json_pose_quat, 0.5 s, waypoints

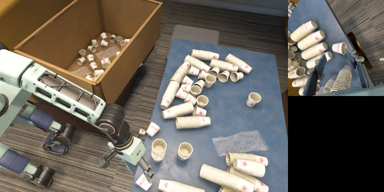R 730 -92 856, 33 -18 -93, -89 28 -37, 68. Camera 793 -278 1603, -15 56 -82, 97 26 0
{"arm": {"position": [0.730, -0.092, 0.856], "rotation": [0.084, -0.577, 0.794, -0.172], "gripper": 0.068}}

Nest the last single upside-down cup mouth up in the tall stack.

{"arm": {"position": [0.723, -0.090, 0.854], "rotation": [0.187, -0.185, 0.953, -0.150]}}
